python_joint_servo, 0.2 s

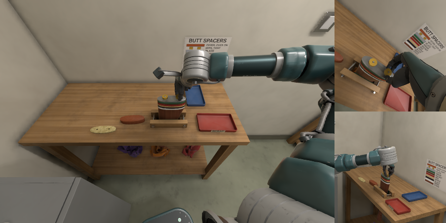R joints 124 60 -122 124 -115 71 -97, 520 -199 1000, 2 1 -100, 97 -25 2, 17, tips 14 31 124, 23 65 125, 6 62 124, -10 40 59, -21 40 53. Torso joints 649. Base. Head -18 48. Camera 136 -20 1368, 63 -20 -75, -30 -95 0
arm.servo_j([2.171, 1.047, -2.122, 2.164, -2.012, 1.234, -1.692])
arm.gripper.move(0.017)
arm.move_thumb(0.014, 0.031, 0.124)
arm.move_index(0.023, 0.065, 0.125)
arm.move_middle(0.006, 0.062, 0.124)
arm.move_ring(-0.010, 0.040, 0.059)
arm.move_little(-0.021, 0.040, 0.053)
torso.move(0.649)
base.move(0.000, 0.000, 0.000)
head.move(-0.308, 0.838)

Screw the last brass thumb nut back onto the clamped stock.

arm.servo_j([2.134, 0.875, -2.097, 2.100, -1.936, 1.513, -1.220])
arm.gripper.move(0.002)
arm.move_thumb(0.017, 0.043, 0.120)
arm.move_index(0.022, 0.059, 0.124)
arm.move_middle(0.006, 0.057, 0.122)
arm.move_ring(-0.010, 0.041, 0.057)
head.move(-0.306, 0.837)
